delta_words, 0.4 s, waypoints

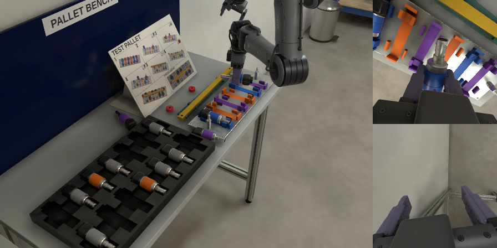R 231 799 1887, -17 90 40, 87 33 -37, 94. L 203 820 1326, -1 100 0, 24 0 97, 38. Base. Camera 948, 0 63 78, 100 0 0

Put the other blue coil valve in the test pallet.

R right 0 L right 45 down 30 away 72 cw 18 close 38 B500500500
